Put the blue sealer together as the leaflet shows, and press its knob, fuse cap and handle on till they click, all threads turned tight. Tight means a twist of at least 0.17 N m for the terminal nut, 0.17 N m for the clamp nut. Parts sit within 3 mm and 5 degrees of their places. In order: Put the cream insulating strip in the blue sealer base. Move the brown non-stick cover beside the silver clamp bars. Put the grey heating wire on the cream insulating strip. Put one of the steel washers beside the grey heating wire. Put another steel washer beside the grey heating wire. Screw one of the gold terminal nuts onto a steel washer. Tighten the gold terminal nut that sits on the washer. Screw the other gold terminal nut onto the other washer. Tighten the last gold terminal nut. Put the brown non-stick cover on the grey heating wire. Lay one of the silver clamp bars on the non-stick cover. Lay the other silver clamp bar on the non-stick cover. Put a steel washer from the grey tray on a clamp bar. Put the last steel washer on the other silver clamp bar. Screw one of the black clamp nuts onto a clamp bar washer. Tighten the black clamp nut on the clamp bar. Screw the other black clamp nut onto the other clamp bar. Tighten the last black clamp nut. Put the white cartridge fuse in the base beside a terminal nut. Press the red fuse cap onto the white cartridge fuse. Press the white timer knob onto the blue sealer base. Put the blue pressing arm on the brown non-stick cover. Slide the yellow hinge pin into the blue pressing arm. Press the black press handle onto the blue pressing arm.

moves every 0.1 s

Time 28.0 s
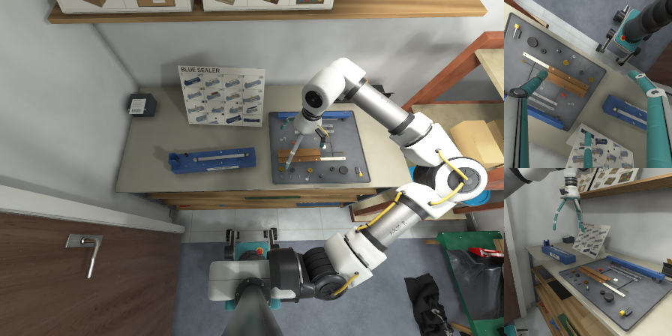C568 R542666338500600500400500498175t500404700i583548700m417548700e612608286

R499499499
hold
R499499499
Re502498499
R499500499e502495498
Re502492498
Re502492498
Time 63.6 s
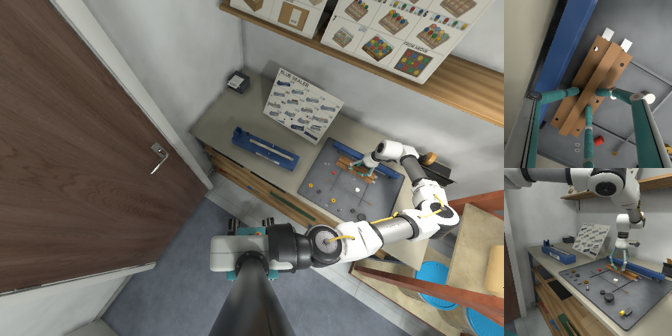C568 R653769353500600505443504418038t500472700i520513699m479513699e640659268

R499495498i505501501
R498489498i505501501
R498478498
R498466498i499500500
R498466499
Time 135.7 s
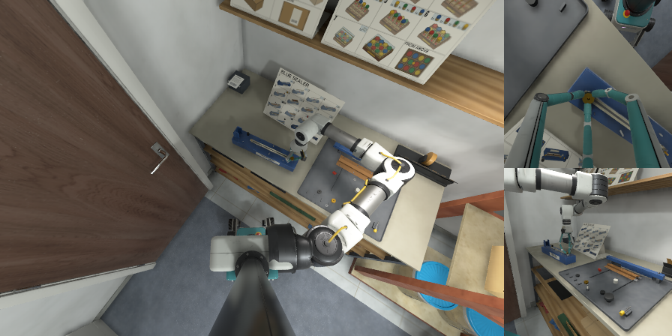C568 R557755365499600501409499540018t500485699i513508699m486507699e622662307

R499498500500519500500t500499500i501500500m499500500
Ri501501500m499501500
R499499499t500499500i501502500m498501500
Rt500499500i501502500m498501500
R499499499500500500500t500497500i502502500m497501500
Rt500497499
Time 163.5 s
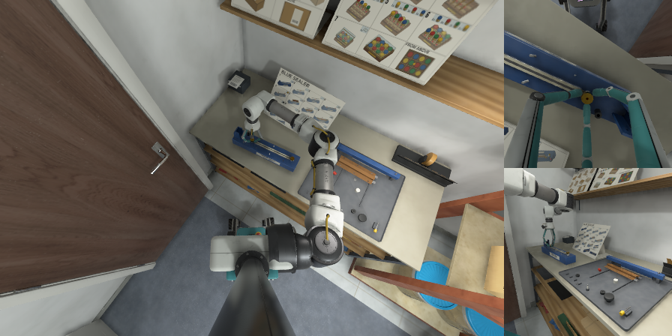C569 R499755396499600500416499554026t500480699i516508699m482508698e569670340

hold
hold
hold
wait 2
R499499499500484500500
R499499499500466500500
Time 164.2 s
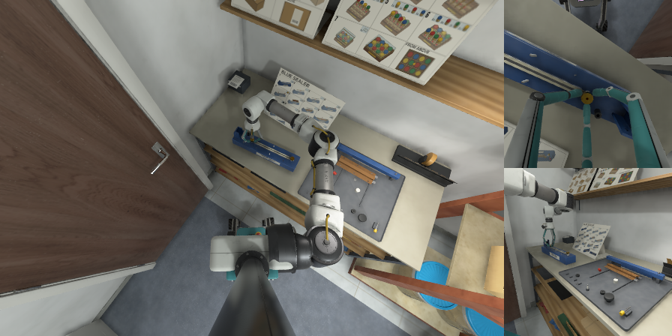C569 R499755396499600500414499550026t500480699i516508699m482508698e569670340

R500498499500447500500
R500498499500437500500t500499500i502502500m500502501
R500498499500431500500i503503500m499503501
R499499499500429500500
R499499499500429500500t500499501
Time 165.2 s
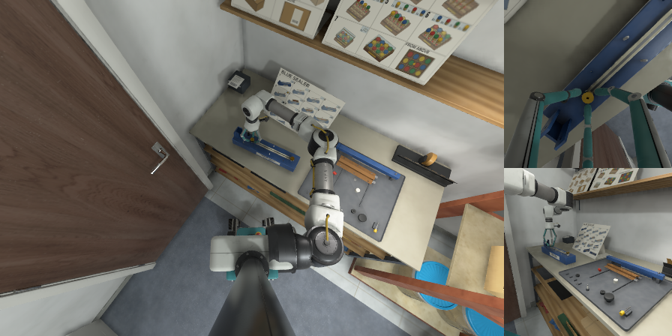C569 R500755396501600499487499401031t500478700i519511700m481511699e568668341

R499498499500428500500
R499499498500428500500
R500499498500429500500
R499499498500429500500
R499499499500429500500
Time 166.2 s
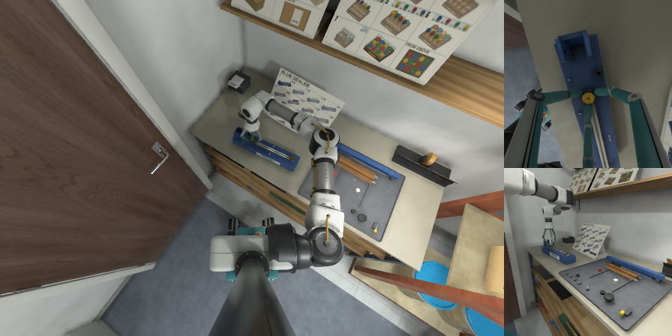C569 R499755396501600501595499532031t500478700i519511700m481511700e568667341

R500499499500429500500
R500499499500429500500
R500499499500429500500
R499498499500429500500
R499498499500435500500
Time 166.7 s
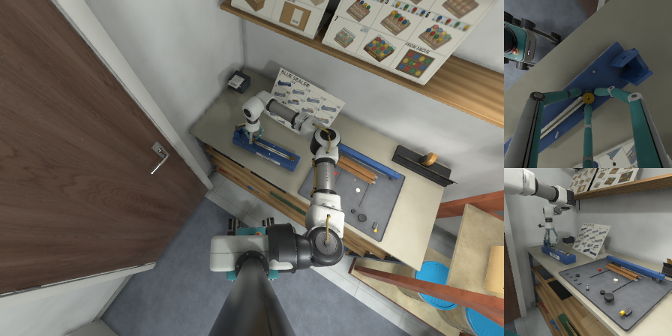C569 R500755396499600501507499600031t500478700i519511700m481511700e569667341

R499499499500445500500t500503500i497498500m503498500
R499499499500463500500t500506500i495497500m505497500
R499499499500481500500i495497500m505497500
R499499499500493500500t500502499i497499499m502498499
Rt500507497i490495496m510494496
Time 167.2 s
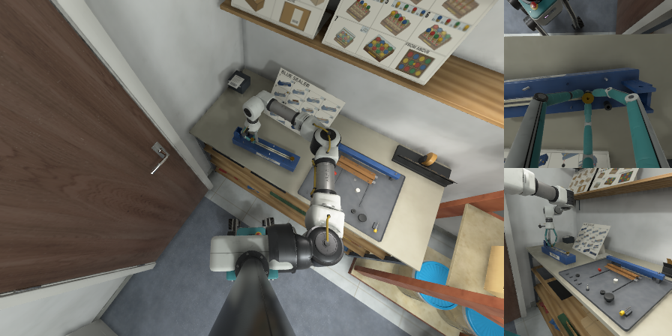C569 R500755396499600500456499590022t500483700i515508700m485509700e569666341

Rt500515495i481490492m519489492
Rt500520492i474485488m527485488
Rt500519493i475486489
hold
R499498499500505500500
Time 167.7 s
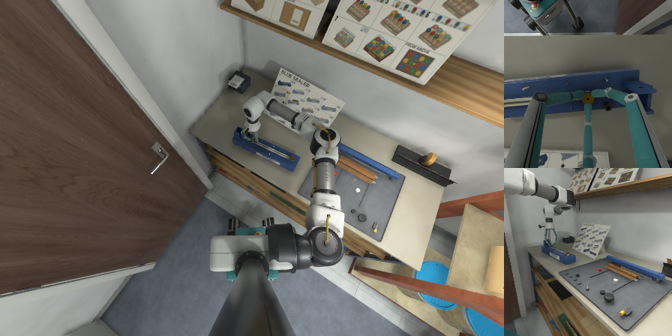C569 R499755396499600500456499590017t500486698i513507699m486508699e569667341

R499498499500520500500
R499498499500537500500
R499498499500553500500i475489489m525484488
R499498499500563500500
R499498499500568500500
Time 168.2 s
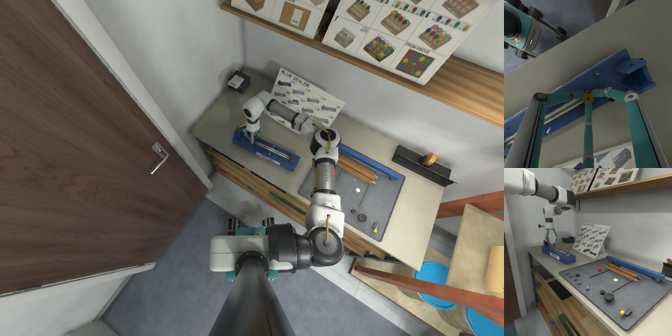C569 R499755396499600501510499600017t500486698i514506699m487509699e569667341

R499498499500570500500e498498501
R499498499500570500500
R499498499500571500500t500517494i474490489m524482488
R499498498500571500500
R499498498500571500500
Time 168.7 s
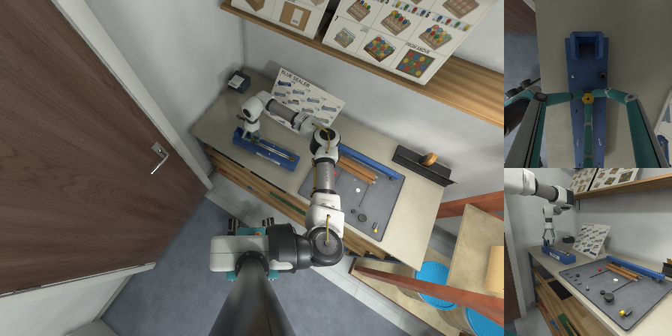C569 R500755396500600501591500541017t500486698i514507699m486508699e569666341

R499498498500570500500
R499498498500570500500
R499498498500570500500
R499498498500571500500
R499498498500571500500i473490489
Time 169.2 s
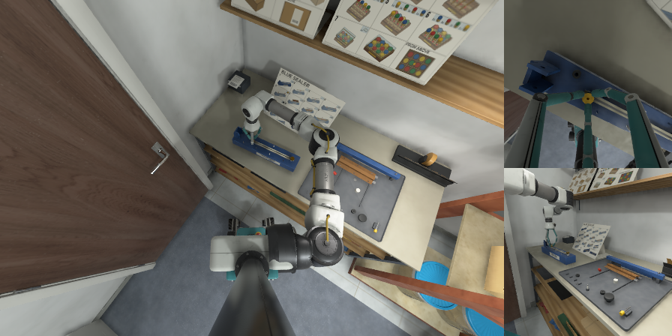C569 R500755396501600500581500442017t500485698i513507699m486508699e568667341

R499498498500571500500
R498498498500570500500
R498498498500570500500
R498498498500570500500
R498498498500571500500
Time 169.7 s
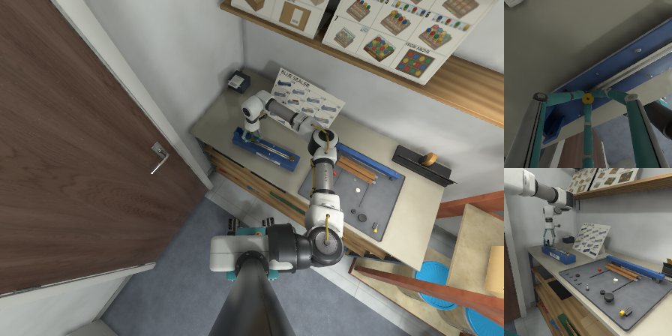C569 R500755396501600499490499401017t500485698i513507699m486508699e568668341

R498498498500571500500
R498498498500571500500
R498498499500570500500
R498498499500570500500
R498498499500570500500
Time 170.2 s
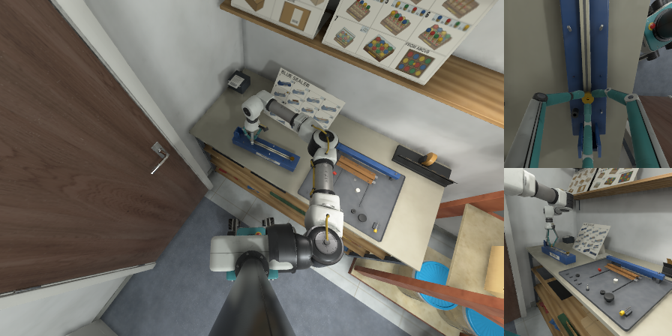C569 R500755396500600499413499450017t500485698i513507699m486508699e568670340

R498498499500569500500e500500500
R498498499500563500500i474490489m526485488
R499498499500551500500t500511496i483494493m517490493
R499498499500533500500t500503499i496498499m504498499
Rt500499500i501500500m499500500
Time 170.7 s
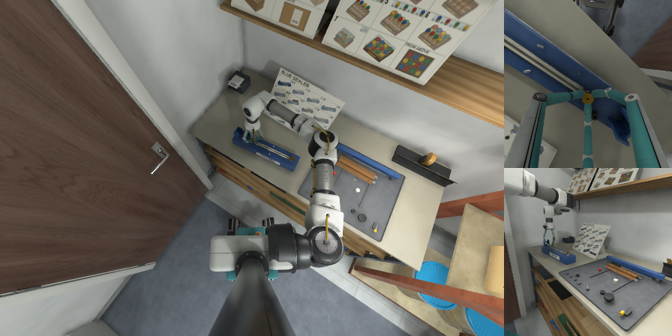C569 R499755396499600499409499542019t500485698i513507699m485508699e568670340

Rt500499500i501501500m499500500
Rt500499500i501502500m498500500
Rt500498500i501502500m498501500
Rt500497500i502502500m498501500
Rt500498500
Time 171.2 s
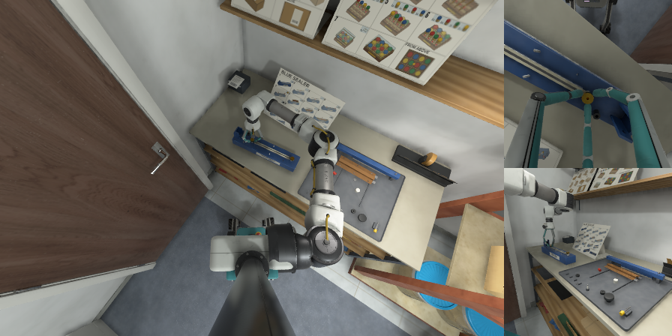C569 R499755396499600499411499546025t500481698i516509699m482509700e569670340

Rt500498500i503501500m499501500
Rt500498501i502501500m499501500
Ri502501500m499501500
hold
hold
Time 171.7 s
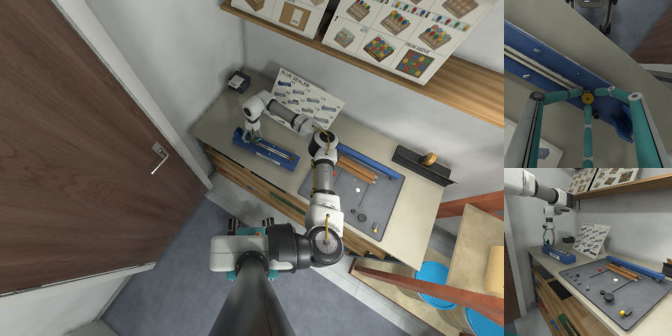C569 R500755396499600499411499546031t500478699i519511699m481511700e569670340

hold
hold
hold
hold
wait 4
R499499499501484500500
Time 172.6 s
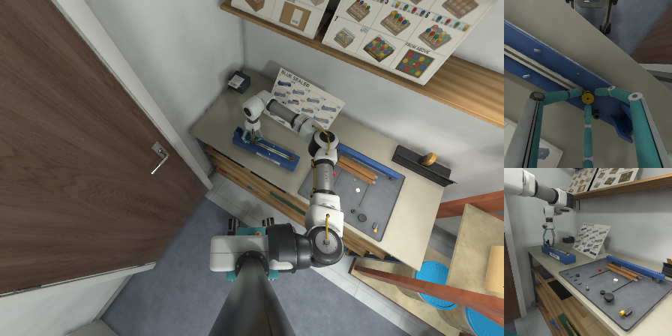C569 R500755396499600499411499545031t500478699i519511699m481511700e569670340

R499499499501467500500
R499499499500449500500
R499498499500439500500
R499499499500433500500
R499499499500431500500
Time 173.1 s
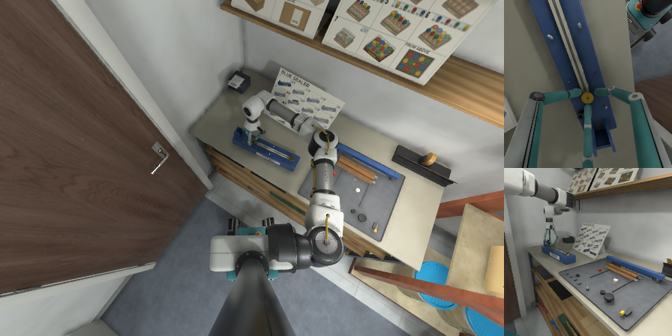C569 R500755396499600499406499467031t500478699i519511699m481511700e568669341

R500499499500430500500
R499499499500430500500
R499499499501430500500
R499499499501430500500
R499498499501430500500
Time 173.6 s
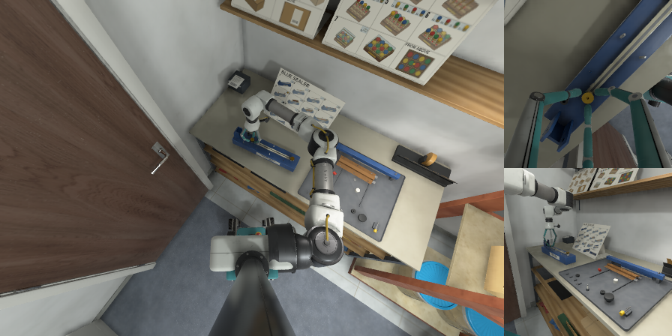C569 R500755396500600499471499404031t500478699i519511699m481511700e568669341

R499498499500430500500
R499499498500430500500
R499499498500430500500
R499499499501430500500
R499498499501430500500
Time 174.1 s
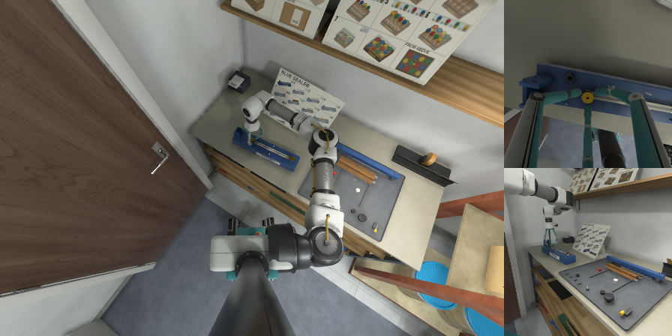C569 R500755396501600500575499434031t500478699i519511699m481511700e568668341

R499498499501430500500
R499499499500430500500
R499499499500430500500
R500499499500430500500
R500499499500430500500
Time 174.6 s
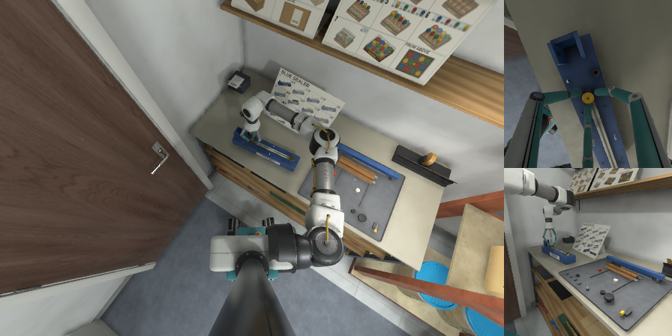C569 R500755396500600501595500532031t500478699i519511699m481511700e569667341

R500499498500430500500
R499499499500430500500
R499499499500430500500
R500499499500431500500
R500499499501432500500
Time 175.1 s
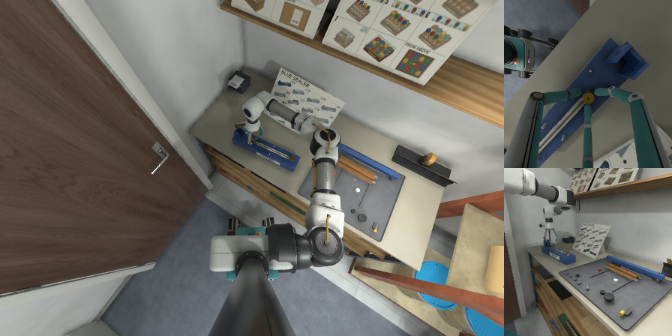C569 R500755396499600500520500598031t500478699i519511699m481511700e569667341

R500499499501437500500
R499499499500446500500t500503500i498499500m503499500
R499499499500464500500t500505500i496498500m505498500
R498499499500481500500t500505500
Rt500505500i496498500m504497500
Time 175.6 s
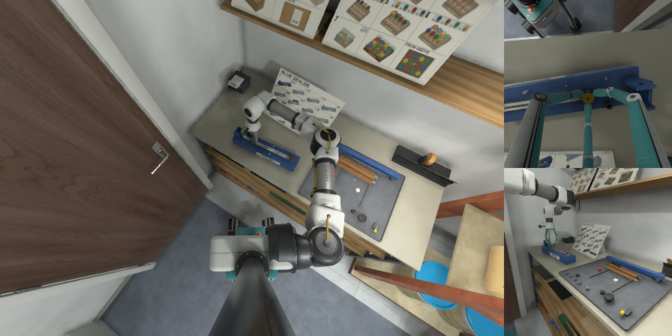C569 R500755396498600500461499592023t500483700i516509699m485509700e569667341

Rt500501500i500501500m501499500
Rt500507497i491495497m510494496
Rt500515494i482489492m520489491
Rt500520492i475486489m526485488
R499498499
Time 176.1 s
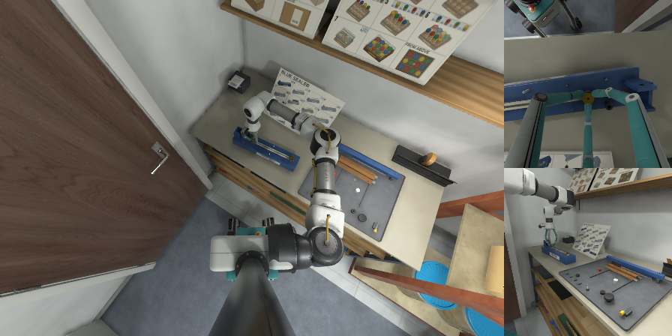C569 R500755396498600500460499592018t500485698i514507698m486508699e569667341

R499498499500505499500i477488490
R499498499500519500500
R499498499500536500500
R499498499500553500500
R499498499500563500500
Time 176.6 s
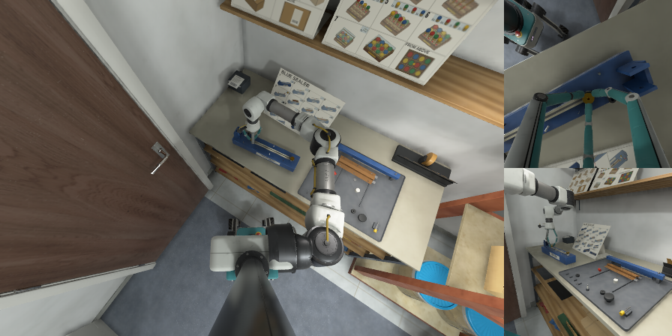C569 R500755396499600500504500600018t500486698i514507698m487509699e569667341

R499498499500568500500i475490490m524483489
R499498499500569500500e498499501
R500498499500570500500
R500498499500570500500
R500498499500570500500
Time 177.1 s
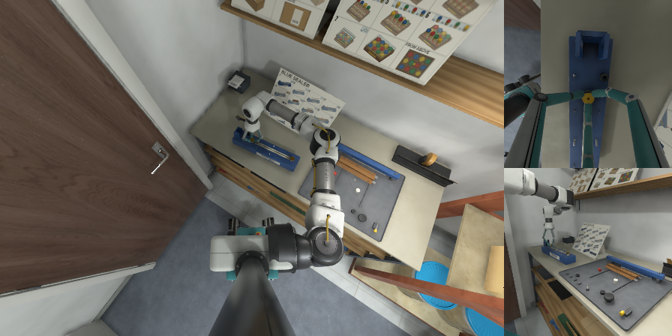C569 R500755396500600501582500557018t500486698i514507698m487508699e569667341

R500498499500570500500
R500498499500570499500
R500498498500571499500i475491490
R500498498500571500500
R500498498500570500500
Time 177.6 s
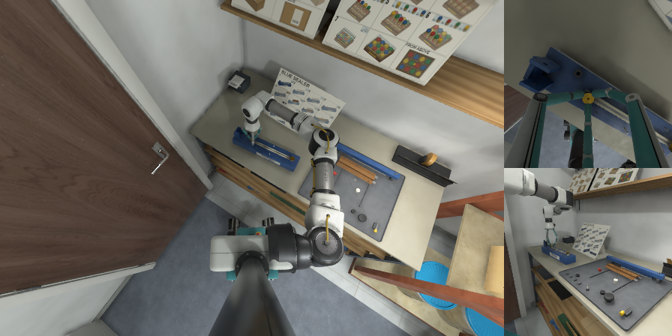C569 R500755396501600500585500448018t500485698i513507698m486508699e568667341

R500498498500570500500
R499498498500570500500
R499498498500570500500
R499498498500570500500
R499498498500570500500
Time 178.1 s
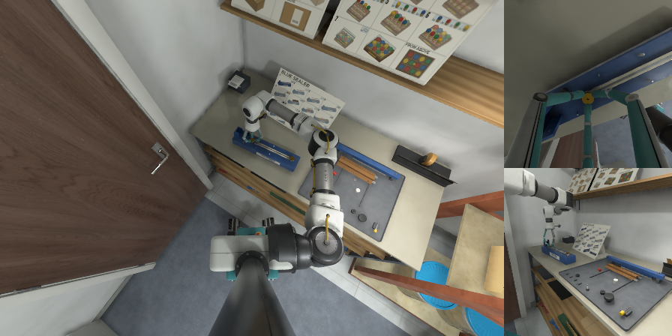C569 R500755396500600499498499400018t500485698i513508698m486508699e568669341

R499498498500570500500
R499498498500570500500
R499498498500570500500e500500500
R499498498500570500500
R499498499500570500500
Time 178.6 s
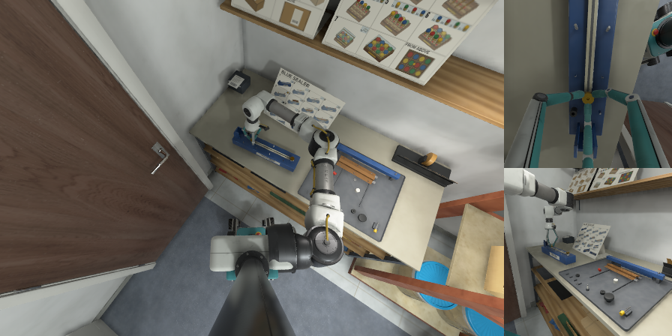C569 R500755396500600499412499452018t500485698i513508698m486508699e569669340

R499498499499570500500
R499498499499568500500t500518494m526484488
R499498499500562500500
R499498499500551500500t500511497i484494495m517489493
R499498499500533500500t500503499i496499499m504497499
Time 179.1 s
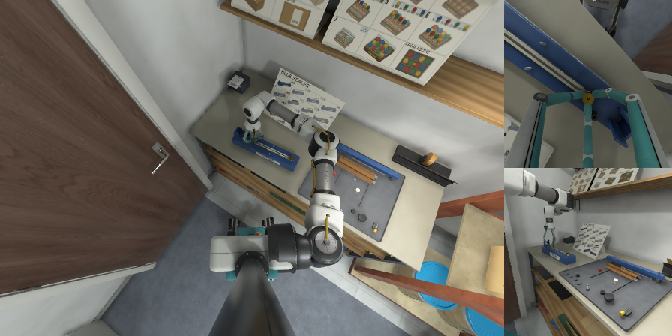C569 R500755396499600499408499539018t500485698i513508699m486508699e569670340

Rt500499500i501500500m499500500
R499498499500506500500t500499500i501501500m499501500
Rt500498500i501501500m498501500
Ri501502500m498501500
Rt500498500m498501500
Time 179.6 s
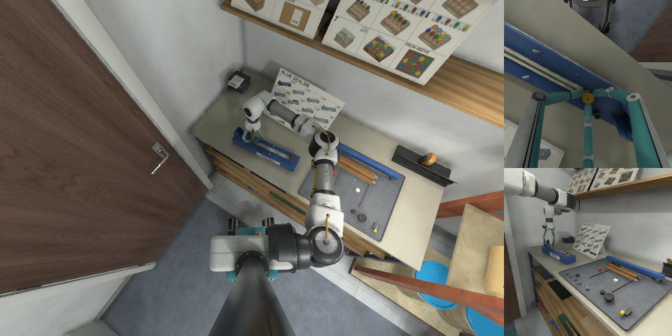C569 R500755396498600499412499548025t500482699i516510699m483510700e569670340

Ri501501500m498501500
Rt500498500i502501500m498501500
Rt500497500i502501500
Rt500497501
Ri501500501
